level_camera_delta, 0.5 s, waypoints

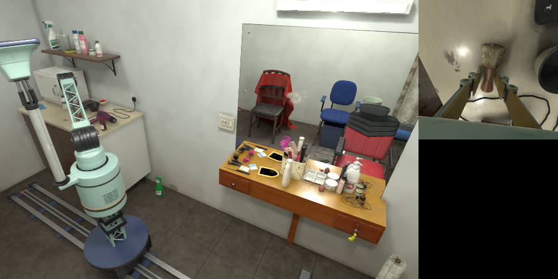R -1284 1024 2210, 12 98 -12, 72 0 70, 45. Base. Camera 1957, 0 51 86, 100 1 0

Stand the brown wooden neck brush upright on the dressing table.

R500499500500500500455 B500500500
